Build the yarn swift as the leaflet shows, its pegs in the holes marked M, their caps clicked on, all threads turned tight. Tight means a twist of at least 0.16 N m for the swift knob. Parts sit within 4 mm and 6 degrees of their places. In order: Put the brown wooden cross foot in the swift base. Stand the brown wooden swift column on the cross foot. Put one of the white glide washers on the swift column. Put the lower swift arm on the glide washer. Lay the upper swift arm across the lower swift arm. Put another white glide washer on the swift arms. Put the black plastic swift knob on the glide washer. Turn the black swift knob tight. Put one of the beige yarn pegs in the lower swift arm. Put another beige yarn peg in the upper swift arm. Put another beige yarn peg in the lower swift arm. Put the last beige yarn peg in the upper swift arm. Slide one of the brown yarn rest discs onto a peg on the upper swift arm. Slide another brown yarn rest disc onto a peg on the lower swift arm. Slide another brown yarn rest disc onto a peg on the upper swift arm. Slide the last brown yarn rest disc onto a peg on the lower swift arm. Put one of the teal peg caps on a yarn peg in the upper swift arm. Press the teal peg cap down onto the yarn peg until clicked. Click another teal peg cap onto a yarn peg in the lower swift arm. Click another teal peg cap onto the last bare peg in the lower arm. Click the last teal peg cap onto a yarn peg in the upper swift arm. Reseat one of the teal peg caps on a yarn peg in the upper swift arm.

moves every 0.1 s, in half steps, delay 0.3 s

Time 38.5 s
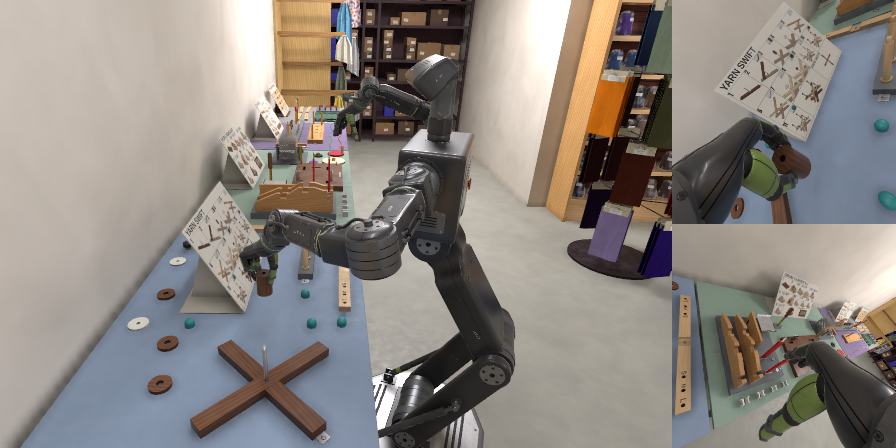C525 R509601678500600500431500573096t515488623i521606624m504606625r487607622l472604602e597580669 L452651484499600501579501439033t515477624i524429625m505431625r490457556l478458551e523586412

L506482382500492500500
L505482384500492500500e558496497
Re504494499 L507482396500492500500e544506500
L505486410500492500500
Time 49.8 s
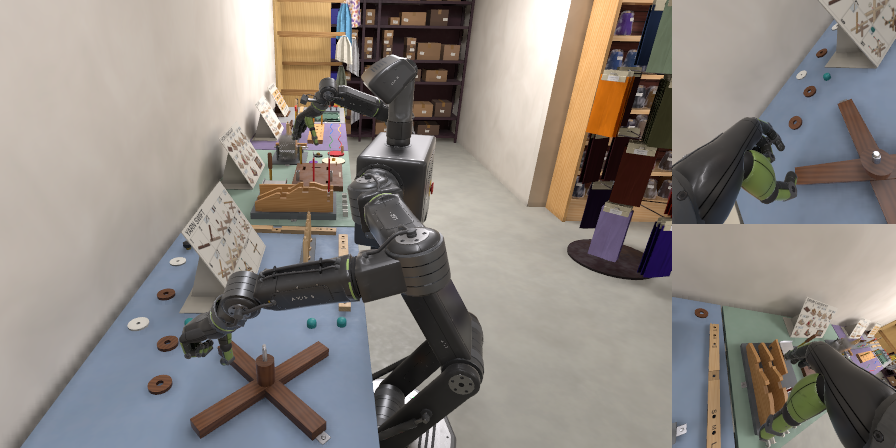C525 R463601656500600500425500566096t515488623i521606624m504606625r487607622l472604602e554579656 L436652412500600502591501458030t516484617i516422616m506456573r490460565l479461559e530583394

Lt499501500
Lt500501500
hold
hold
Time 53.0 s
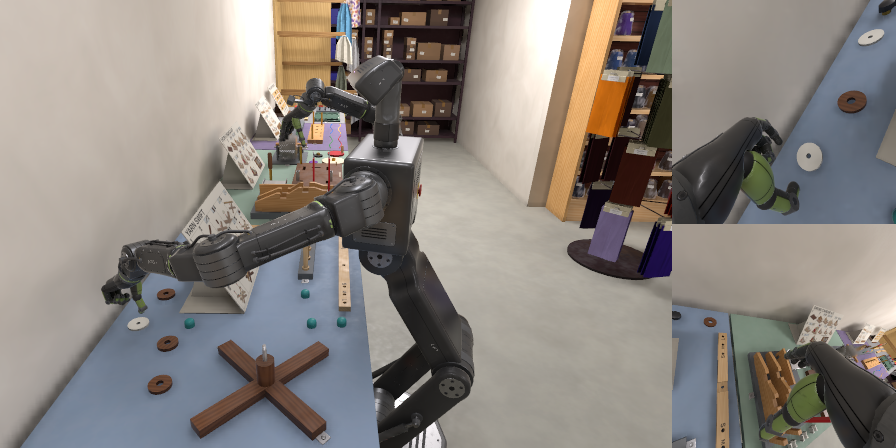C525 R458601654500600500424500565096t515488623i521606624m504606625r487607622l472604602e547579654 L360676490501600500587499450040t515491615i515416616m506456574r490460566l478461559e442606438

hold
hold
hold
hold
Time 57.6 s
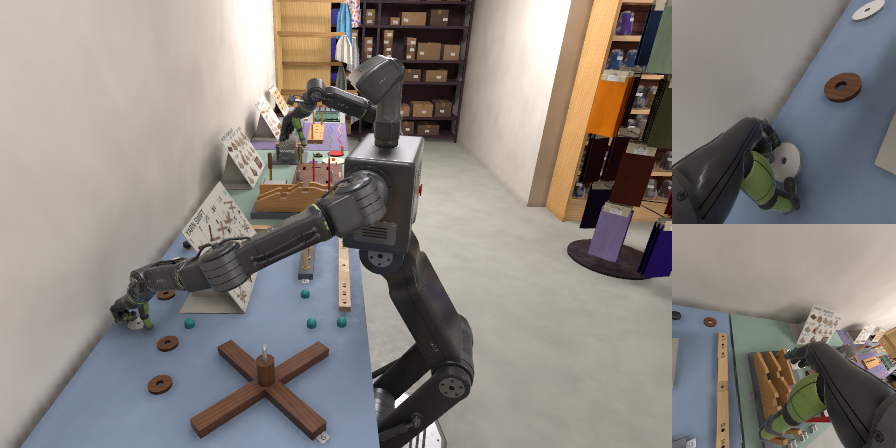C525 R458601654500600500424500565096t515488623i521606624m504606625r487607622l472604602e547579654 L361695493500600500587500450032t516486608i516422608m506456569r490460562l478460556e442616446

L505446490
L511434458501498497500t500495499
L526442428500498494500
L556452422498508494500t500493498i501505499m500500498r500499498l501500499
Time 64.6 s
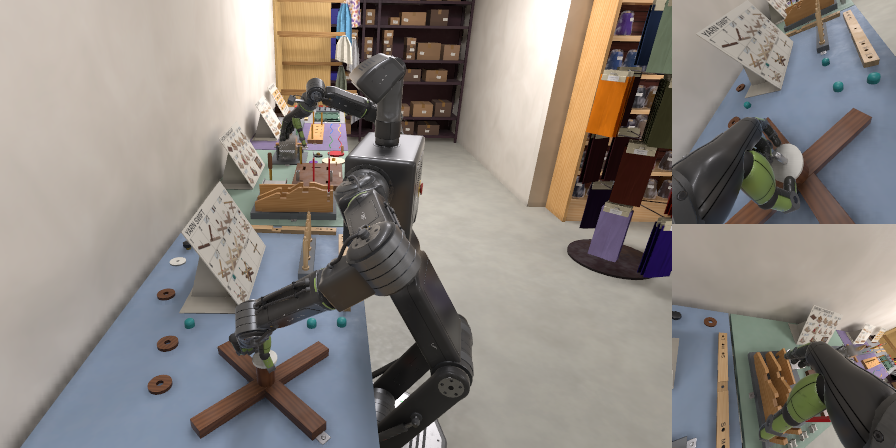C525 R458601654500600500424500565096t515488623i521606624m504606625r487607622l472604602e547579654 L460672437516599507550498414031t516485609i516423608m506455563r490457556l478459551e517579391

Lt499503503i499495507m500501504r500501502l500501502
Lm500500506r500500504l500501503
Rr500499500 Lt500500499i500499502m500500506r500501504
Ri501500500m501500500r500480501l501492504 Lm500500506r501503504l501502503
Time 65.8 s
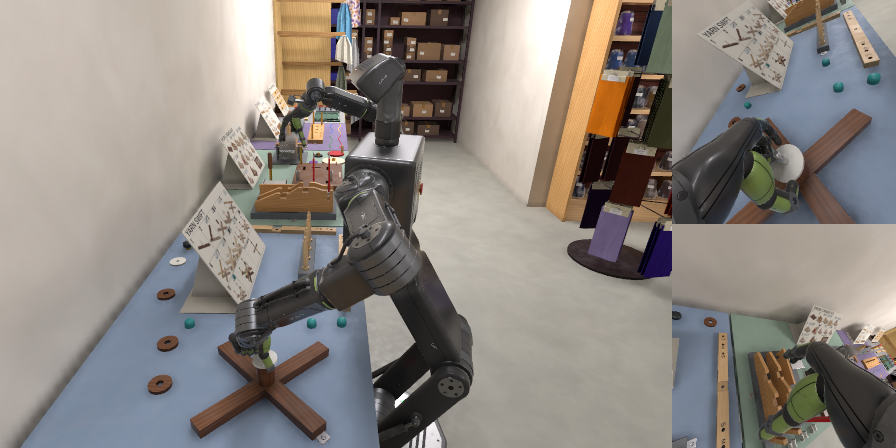C525 R458601654500600500424500565096t515488623i524605624m506606625r490540569l479539565e547579654 L460672437516599507550498414038t515489614i515417615m506457574r490461565l479462558e517579391

R494550496500516500500t500512501i500486501m500488500 L499450503
R492576494500526500500t500513500i500489500m500488500 L487426513498494501500
R487594494500534500500t500512500i500489500m500488500 L475414526499488503500
R485604493500536500500t500512500i500491500m500488500 L457416540497480503500
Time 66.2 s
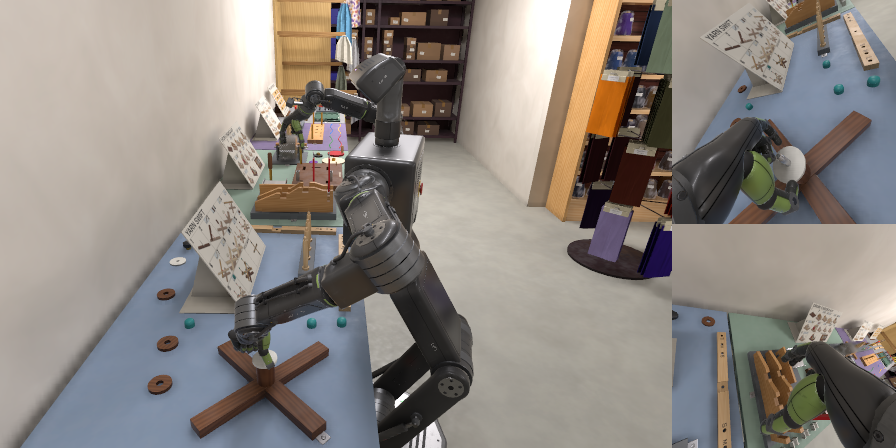C525 R457606653500600500428500570081t515498624i524592626m506596625r490540566l479539560e547579654 L459666437516599507550498414038t515489614i515417615m506457574r490460566l479461559e520578391

R485608493500538500500t500506500i500498500m500498500 L442422554497476503500
R484610491500538500500t501519498i499492499m500492498r500501498l500501498 L437426557498474505500
R484610491500538500500t500504500i500497500m500497500r500501500l500501500 L437428557498472505500
R486608490500538500500t501517498i499489499m500488499r500501498l500501498 L437428557498470505500
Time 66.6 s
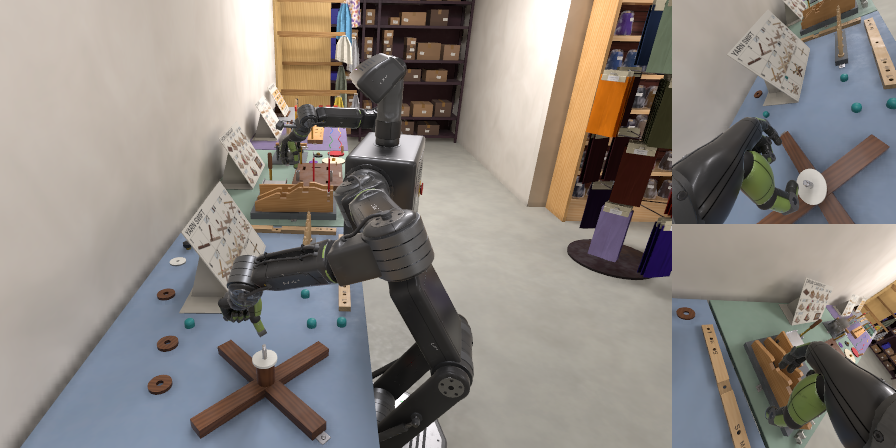C525 R455628652500600500449500586056t515511624i524582626m506583625r490540566l479539560e540581654 L451649445512599506561497421038t515489614i515417615m506457574r490460566l479461559e520574392

R487606492500538500500t499493501i500503500m501501501r500500501l501500501e427510489 L437426557498470505500e435528497
R487606492500538500500e423514486 L438426559496470506500
R487600492500536500500e426524483 L439426557496472506500
R489590491500532500500 L437424557495472504500
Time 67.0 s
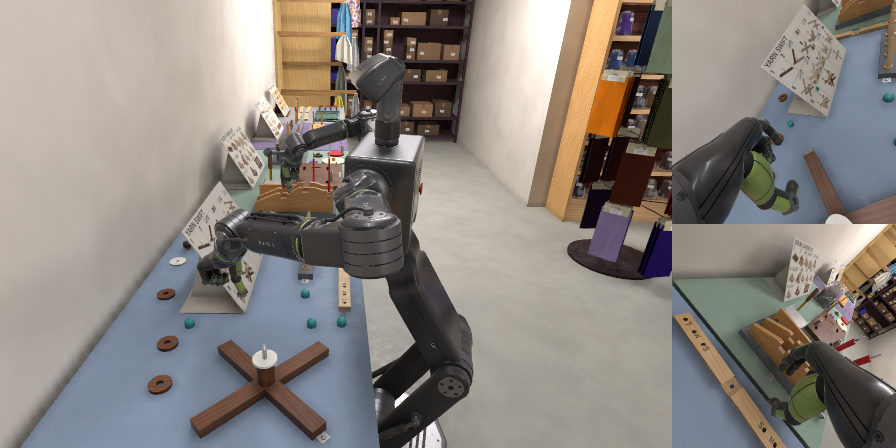C525 R451652650500600500475500597036t516524624i523574625m506576625r490541565l479540558e526583653 L436633458507600506576498436038t515489614i515417615m506457574r490460566l479461559e508576391

R491576492501528502500 L437424557495472504500
R494556496501520502500 L439424557496472506500
R499538498498512501500 L443428556495472504500e365534576
R502518499 L452436550495476504500e387508579
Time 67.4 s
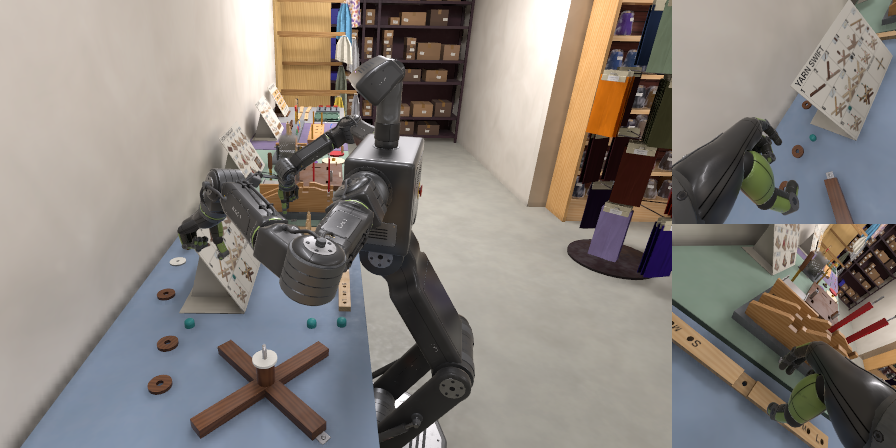C525 R448672648500600500499500600052t515514625i523580625m507581625r490540566l479539559e511589649 L422617470503600504588499453038t515489614i515417615m506457574r490460566l479461559e482590396

L460446543495480504500e411498573
L471460531496484501500e439494555
L478470522498490501500
L489482512499494503500
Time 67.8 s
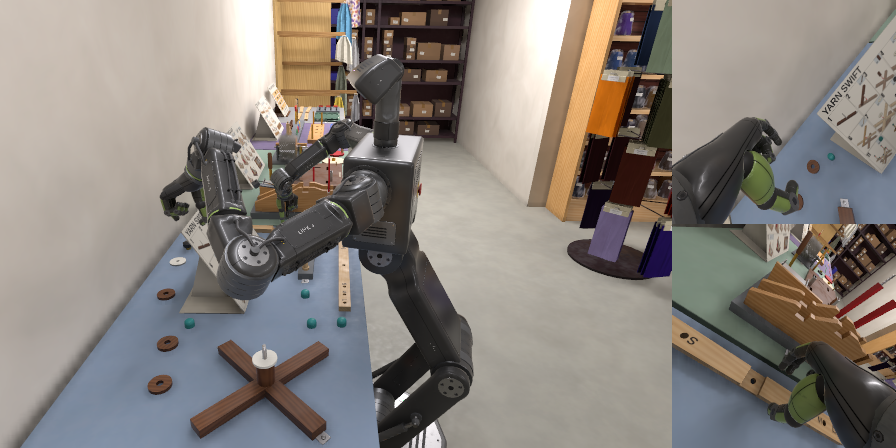C525 R448678648500600499505501600052t515514625i523580625m507581625r490540566l479539559e508591648 L410604481501600501595500470038t515489614i515417615m506457574r490460566l479461559e458594412

hold
hold
hold
hold
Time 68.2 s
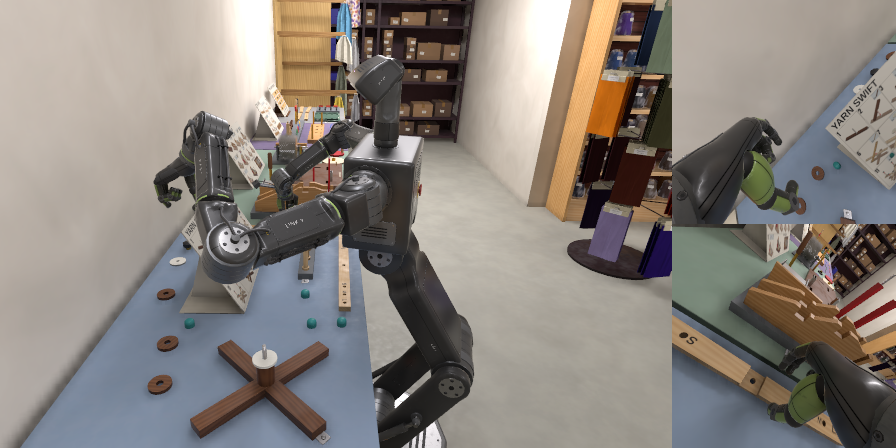C525 R448677648500600499505501600052t515514625i523580625m507581625r490540566l479539559e509591648 L407600485500600500597500475038t515489614i515417615m506457574r490460566l479461559e452593417

hold
R503498501 L503498497
R503498503
hold
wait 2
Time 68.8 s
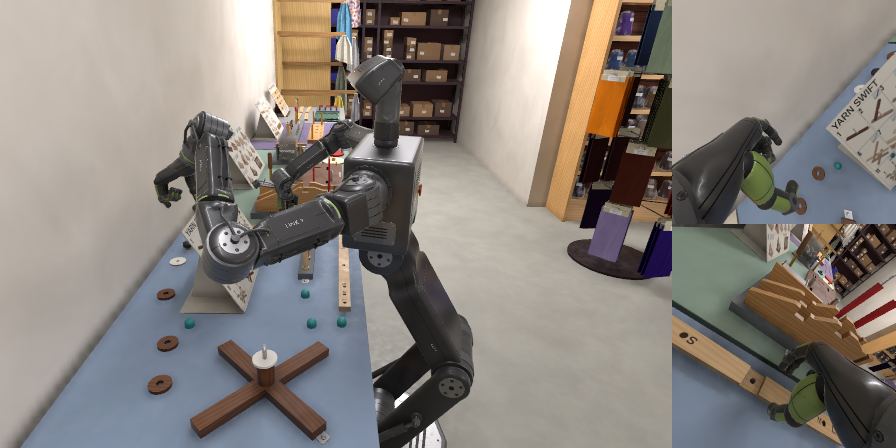C525 R448677648500600499505501600052t515514625i523580625m507581625r490540566l479539559e509591648 L407600484500600500597500475038t515489614i515417615m506457574r490460566l479461559e453593417

R507516502
R510536503502502499500
R510546503
R505544502
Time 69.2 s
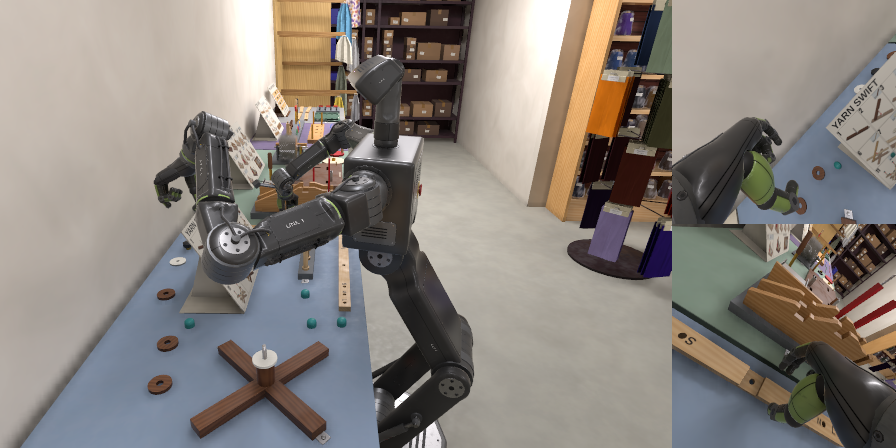C525 R449679648500600500504500600052t515514625i523580625m507581625r490540566l479539559e509592648 L407600484500600500597500475038t515489614i515417615m506457574r490460566l479461559e453593417

R503536501
R502524499501500502500
R504512499
hold
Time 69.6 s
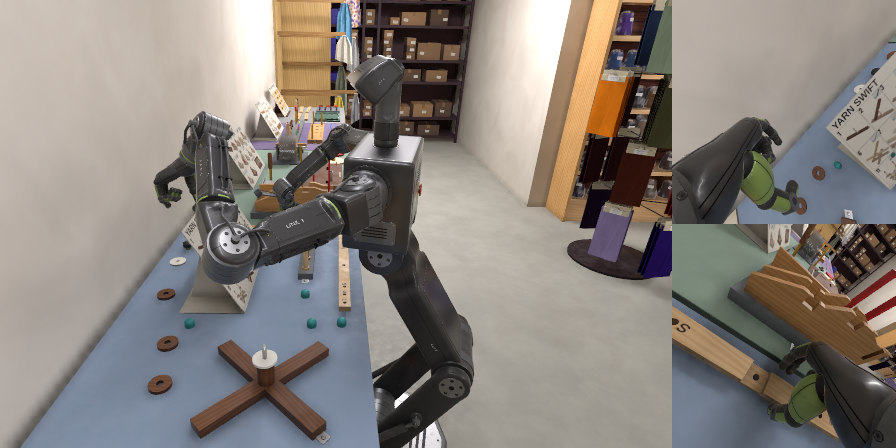C525 R449688649501600500505500600052t515514625i523580625m507581625r490540566l479539559e507596647 L407600484500600500597500475038t515489614i515417615m506457574r490460566l479461559e453593417

hold
hold
Rt500506500i500495500m500495500
hold
Rt500506500m500495500
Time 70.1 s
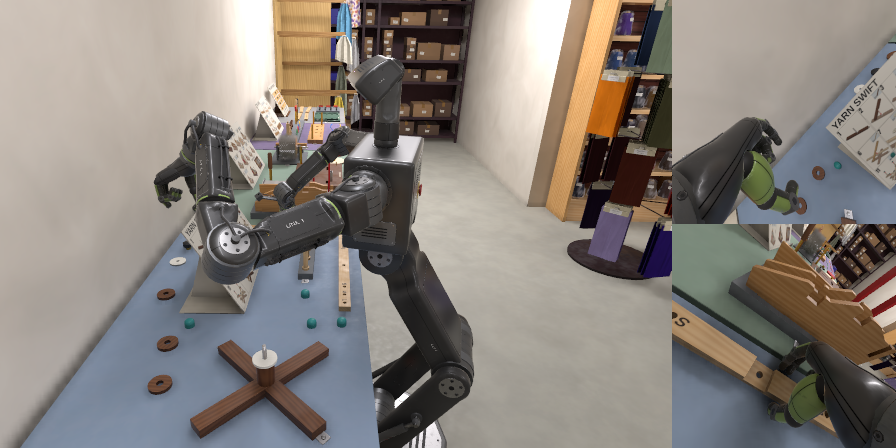C525 R450690649500600500505500600052t515514625i523580625m507581625r490540566l479539559e506597647 L407600484500600500597500475038t515489614i515417615m506457574r490460566l479461559e453593417

Rt500505500i500495500m500495500
Rt500504500m500495500
Rt500499500i500496500m500495500
Ri500496500m500495500
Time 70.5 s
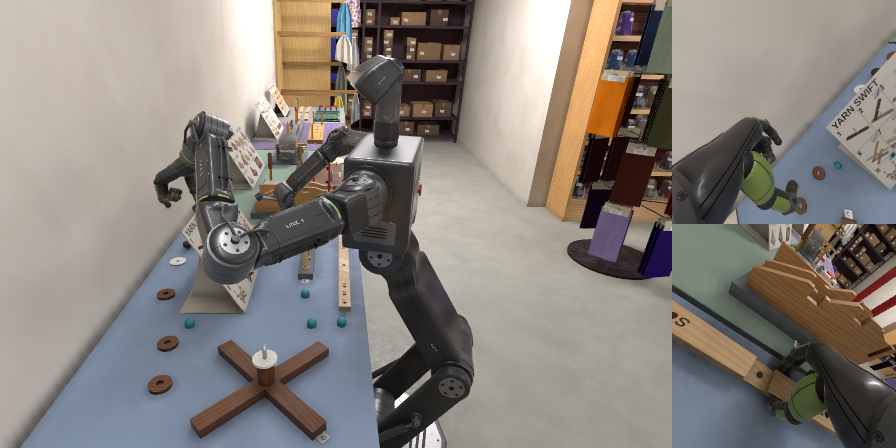C525 R450690649500600500505500600040t515520625i523575625m507575625r490540566l479539559e506597647 L407600484500600500597500475038t515489614i515417615m506457574r490460566l479461559e453593417

Ri500496500m500495500
Ri500496500m499500500
Ri500496500
Ri500496500m500502500
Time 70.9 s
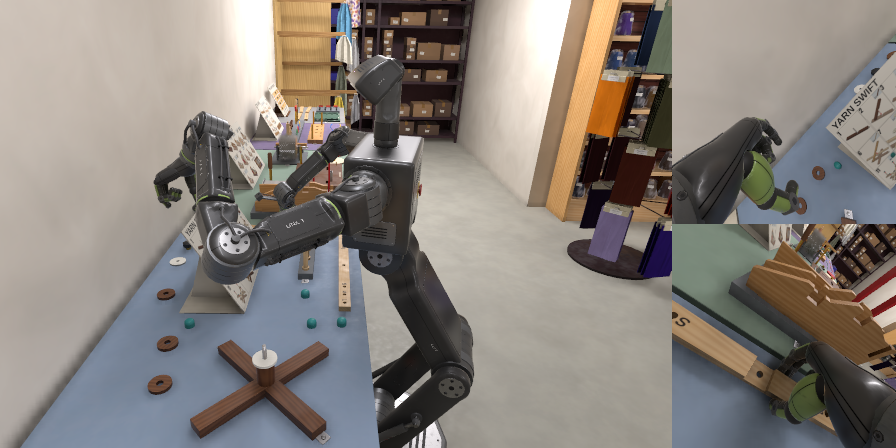C525 R450690649500600501505499600035t515519625i523570625m507569626r490540566l479539559e506597647 L407600484500600500597500475038t515489614i515417615m506457574r490460566l479461559e453593417

Rt501517496i500494498m500491497r500500499l500500499
Rt503533490i499487496m500484494r500500497l500500497
Rt505543483i498481493m499479491
Ri497480493m499481492r500500497
Ri497479493m499480492r500500497l501500498
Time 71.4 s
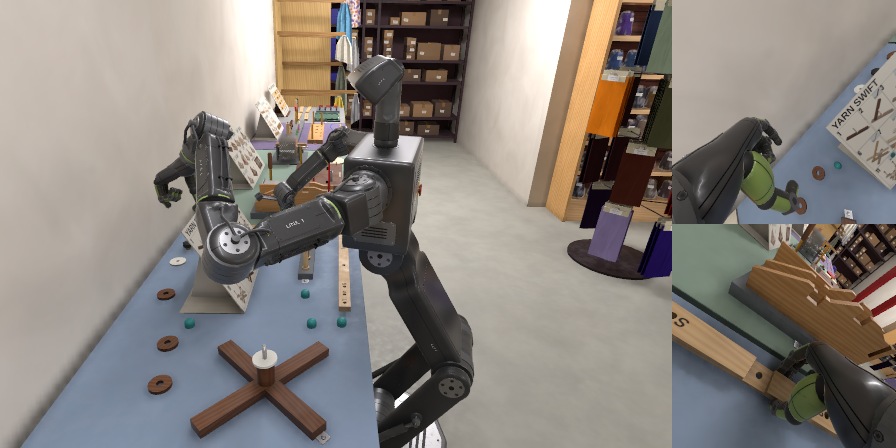C525 R450690649500600500505500600031t515521624i524567625m506567625r490540565l479539558e506597647 L407600484500600500597500475038t515489614i515417615m506457574r490460566l479461559e453593417

Rl501501498
Rr500500497l500501498
Rr500500497l500500498
R500484500
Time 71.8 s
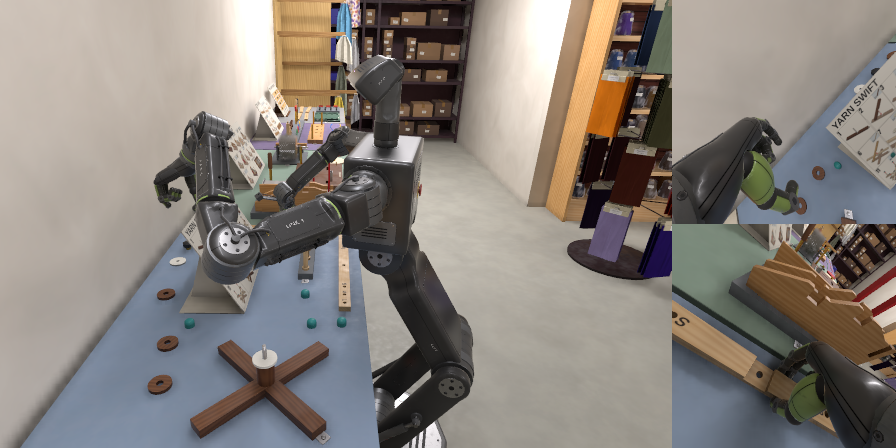C525 R450690649500600501505499600030t515523624i524567625m507567625r490540561l479540555e506597647 L407600484500600500597500475038t515489614i515417615m506457574r490460566l479461559e453593417

R500458500m498480491r500501497l500501498
R502426499
R504400499
R502384499i497479492r499501499l500501499
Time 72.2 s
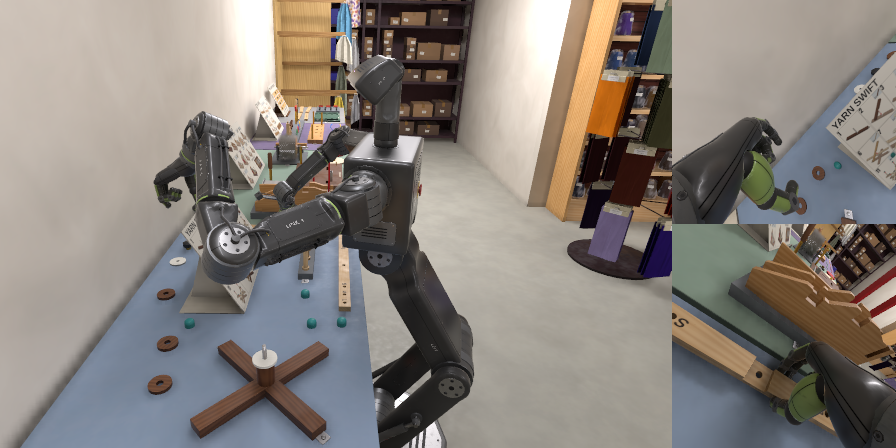C525 R449687649500600501505499600029t515523624i524567625m507567625r491540558l479540553e507596647 L407600484500600500597500475038t515489614i515417615m506457574r490460566l479461559e453593417

R502378499e524450509
R502378499
R502380499r500502499l500500499
R502382499
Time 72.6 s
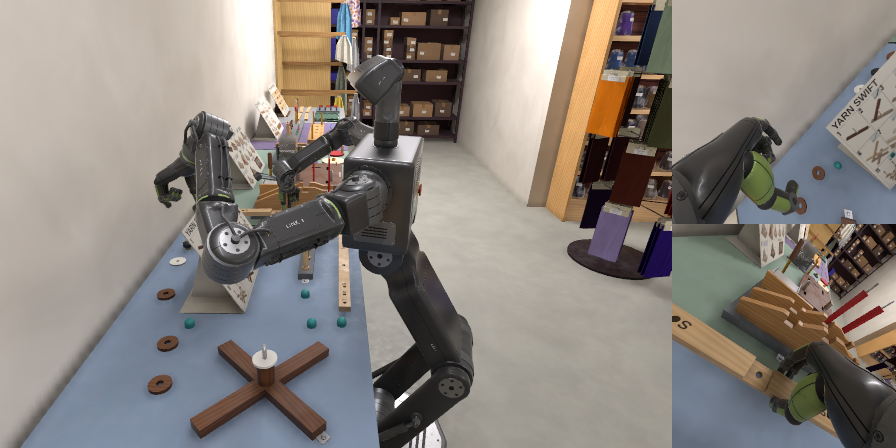C525 R450664649500600501505499600030t515522624i524567625m505567625r490542557l478542552e514586650 L408600484500600500597500475038t515489614i515417615m506457574r490460566l479461559e453592417

R501378497
R494380496500498500500
R484384491500496500500e489456487
R461394479500486500500
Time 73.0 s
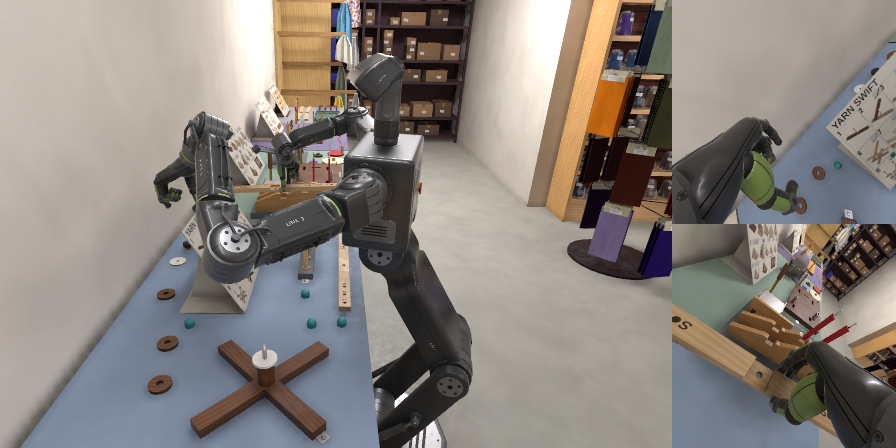C525 R450638649500600500505500600030t515522624i524567625m505567625r490543556l478542551e519578651 L407600484500600500597500475038t515489614i515417615m506457574r490460566l479461559e453592417

R436412467501470502500
R415432457501456502500
R405456452501452502500
R405466446499450504500
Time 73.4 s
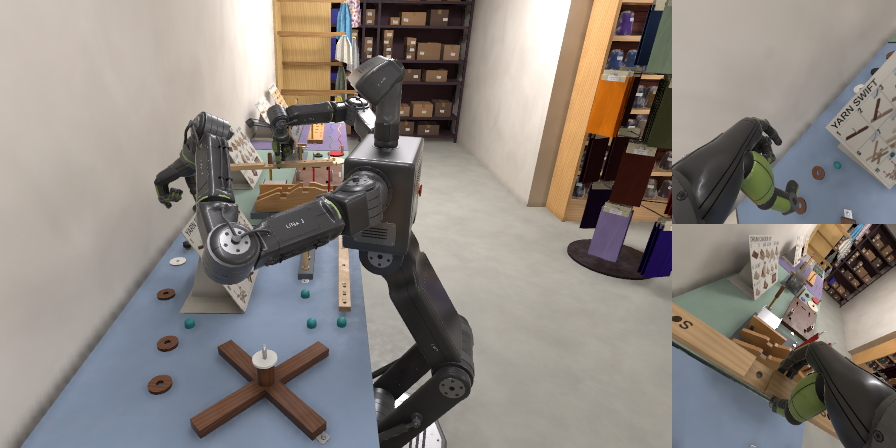C525 R441616645500600500494500600030t515522624i524567625m505567625r490544556l478542551e515569648 L408600484500600500597500475038t515489614i515417615m506457574r490460566l479461559e453593417

R411470438499450504500
R423470429499448504500t503540484
R437470420498448505500
R450472422498450505500
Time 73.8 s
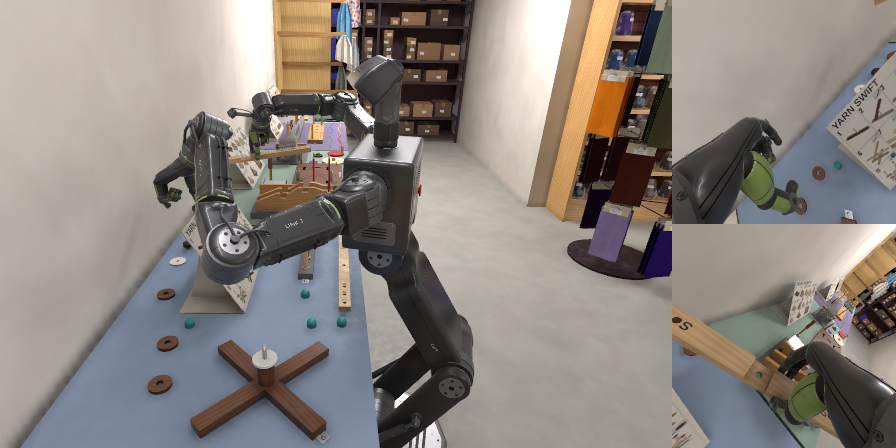C525 R421608634499600500458500591030t515522624i524567625m505567625r490544556l478542551e503565641 L407600484500600500597500475038t515489614i515417615m506457574r490460566l479461559e453593417

R461474431499456504500
R470480445499466503500
R479484458499474503500e485492486 L503498501
R489490474499484503500
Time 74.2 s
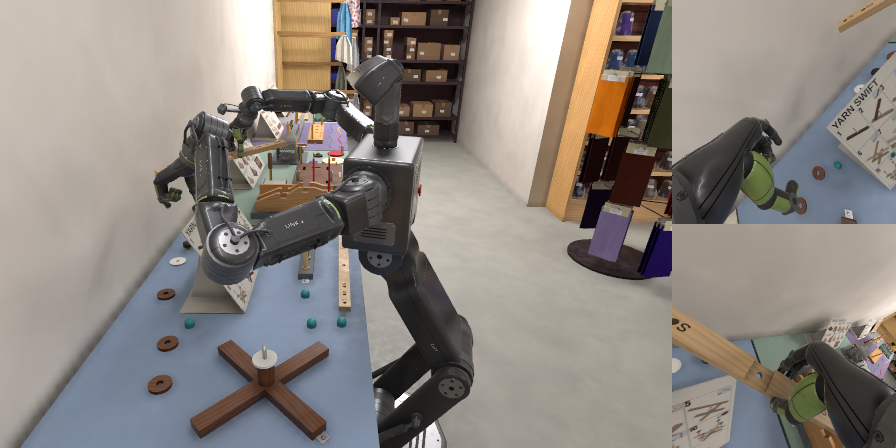C525 R408603618498600498429500570030t514522624i523567625m505567625r490544556l478542551e496563636 L407600484500600500597500475038t515489614i515417615m506457574r490460566l479461559e453593417

R497492491
hold
R503496501498500501500
hold
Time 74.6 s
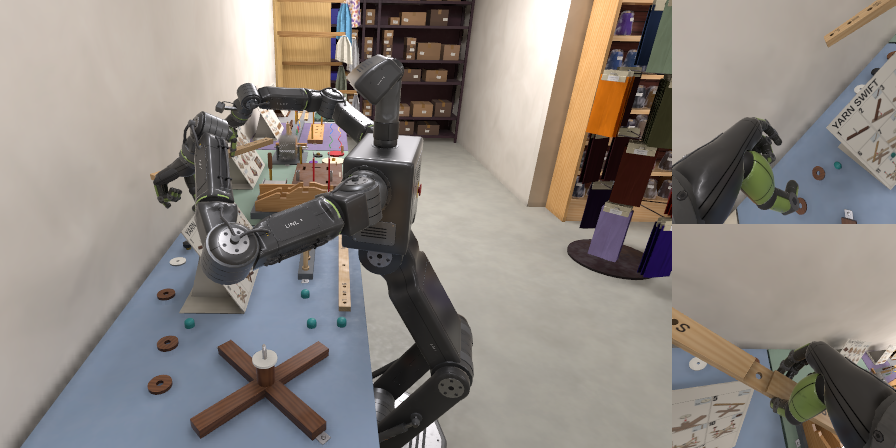C525 R405601612497600498420499560029t514522624i523567625m505567625r490544556l478542551e494562634 L407600484500600500597500475038t515489614i515417615m506457574r490460566l479461559e453593417

hold
B498501503
B493502511
B486504522
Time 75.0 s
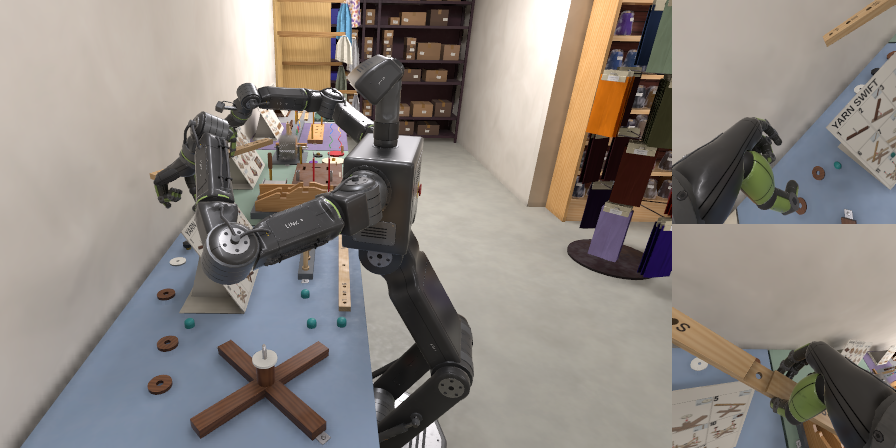C525 R405601612497600497420500560029t514522624i523567625m505567625r490544556l478542551e494562634 L407600484500600500597500475038t515489614i515417615m506457574r490460566l479461559e453593417

B478506533
B470508544
B463510554
B458511562
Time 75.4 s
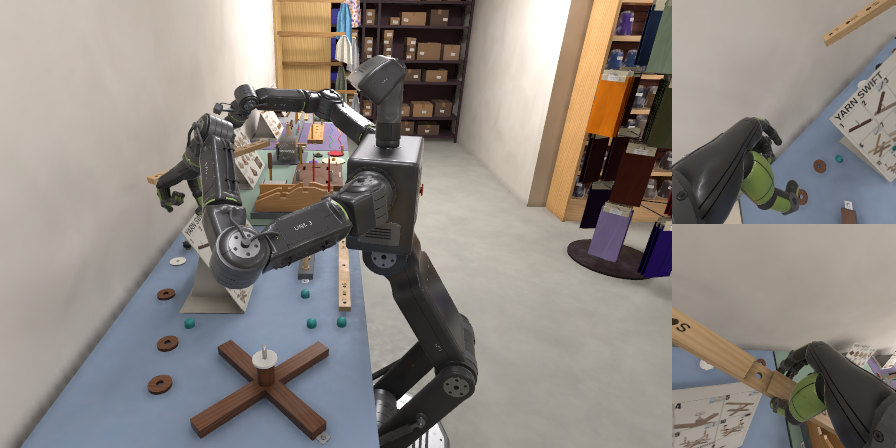C525 R404602601498600496417500555029t514522624i523567625m505567625r490544556l478542551e493562629 L414600474500600500598500480038t515489614i515417615m506457574r490460566l479461559e464593409

B454512569
B451512574
B448512577
B447512579
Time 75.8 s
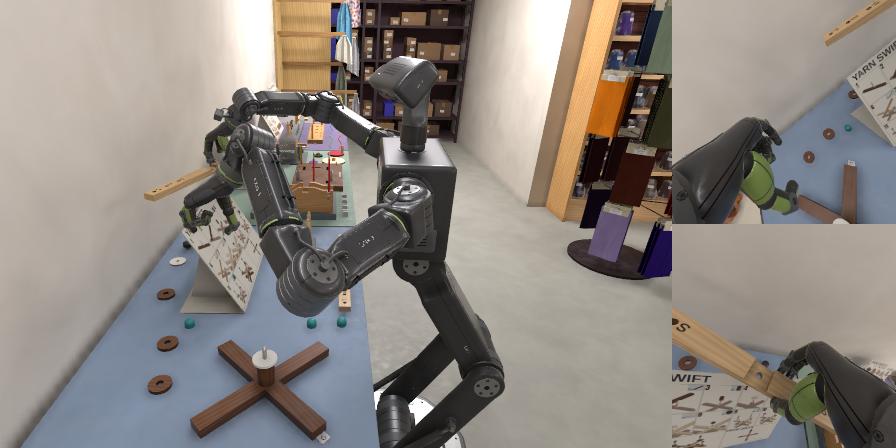C525 R408601567498600496408500539029t514522624i523567625m505567625r490544556l478542551e490562611 L441600444500600500600500499038t515489614i515417615m506457574r490460566l479461559e502592389

B448512579
B449512576
B451512572
R499500504498500501500 B456511566
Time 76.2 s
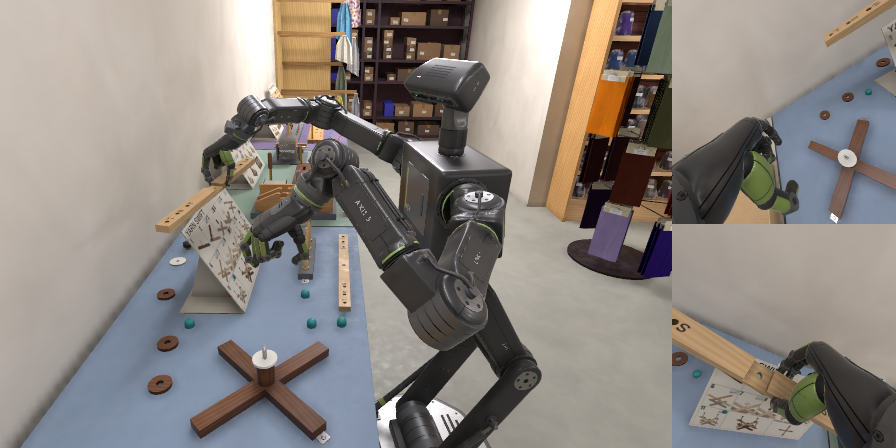C525 R422601526499600496401500517029t514522624i523567625m505567625r490544556l478542551e491562587 L483600414500600500598500522038t515489614i515417615m506457574r490460566l479461559e554593375

R501498504 B461510559
Ri497478492 B467509551
B473507541
B480506530
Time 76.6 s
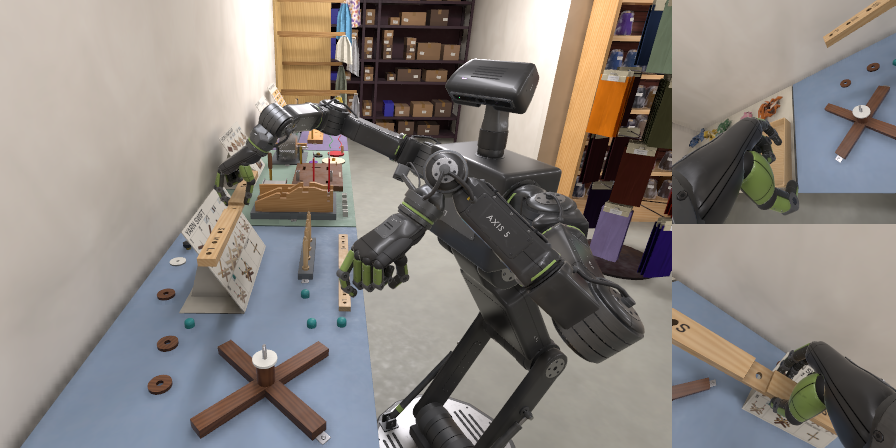C525 R441601494500600496400499497029t514522624i523567625m505567625r490544556l478542551e496562568 L523600396500600500591500541038t515489614i515417615m506457574r490460566l479461559e600593373

B488504518
hold
hold
hold
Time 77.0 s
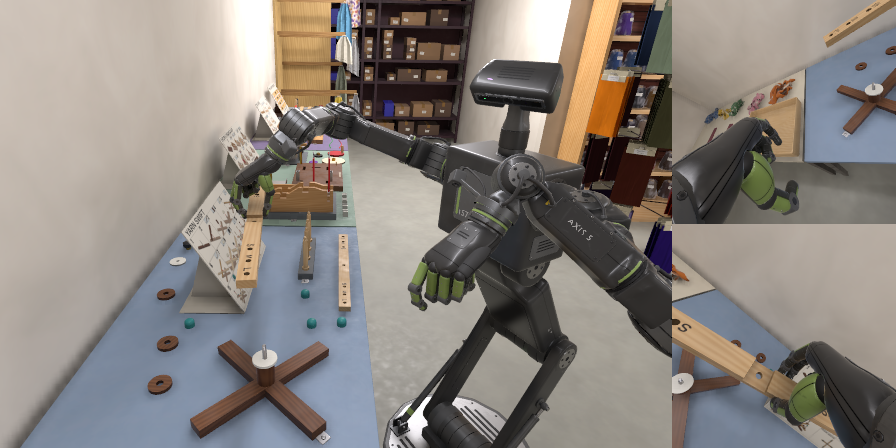C525 R452601480500600496401499487030t514522624i522567625m505567625r490544556l478542551e500562559 L543600391499600500587501550038t515489614i515417615m506457574r490460566l479461559e622593375

hold
hold
hold
hold
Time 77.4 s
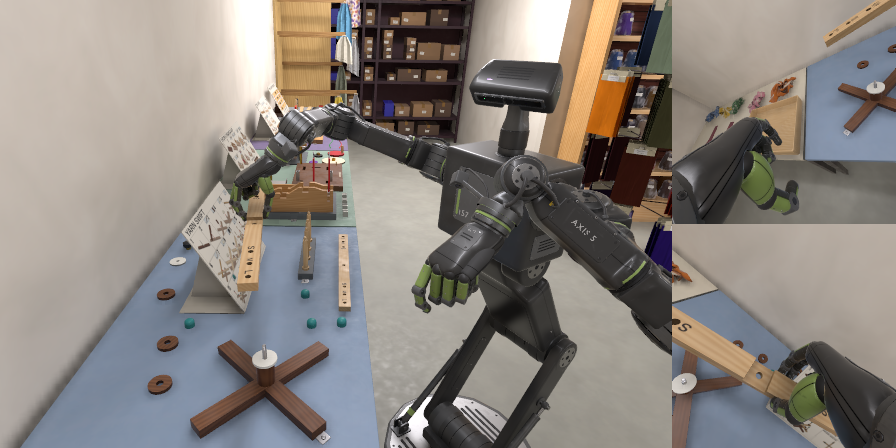C525 R451602480500600496401500487029t514522624i522567625m505567625r490544556l478542551e500562559 L542600391500600500587500550038t515489614i515417615m506457574r490460566l479461559e622593375

hold
hold
hold
R502516487498492501500
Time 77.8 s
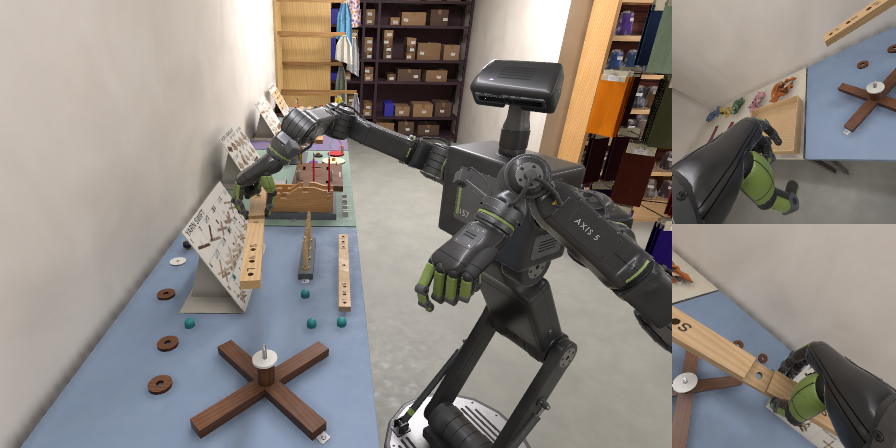C525 R452601480500600496401499487029t514522624i522567625m505567625r490544556l478542551e500562559 L543600391500600500587500550038t515489614i515417615m506457574r490460566l479461559e622593375

R502538468498484501500
R500562449500476500500
R498576437497470499500
R498584433497468499500
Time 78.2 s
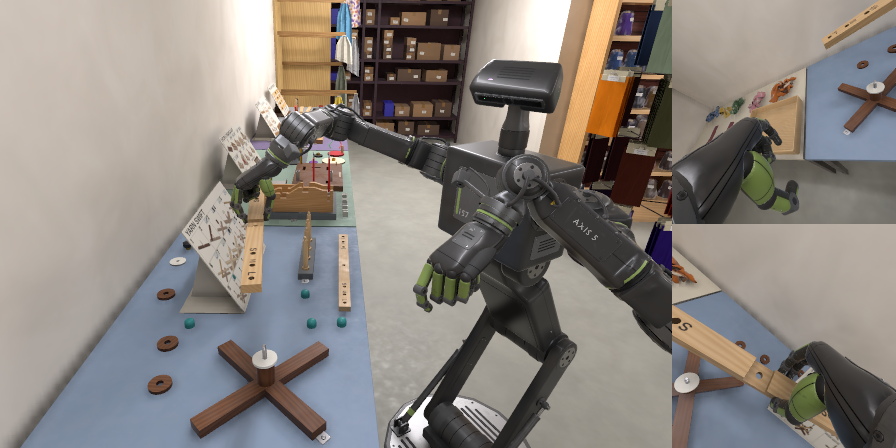C525 R452605477500600495402499481029t514522624i522567625m505567625r490544556l478542551e499564558 L543600391500600500587500550038t515489614i515417615m506457574r490460566l479461559e622593375

R499584430498466501500
R499586429496466501500
R499586430496466501500
R499586430496466499500
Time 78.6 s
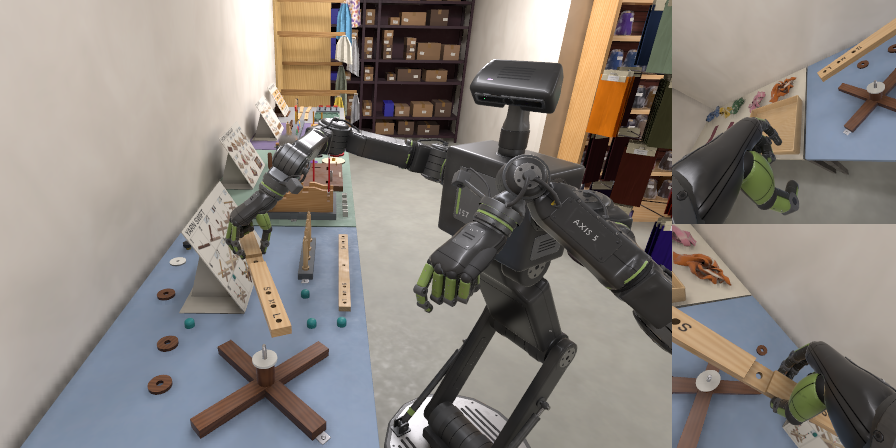C525 R451623462502600496409500459029t514522624i522567625m505567625r490544556l478542551e496573549 L543600391500600500587500550038t515489614i515417615m506457574r490460566l479461559e622593375

R498582433497466499500
R497574442498470501500
R498562452496476501500
R500548470496486501500
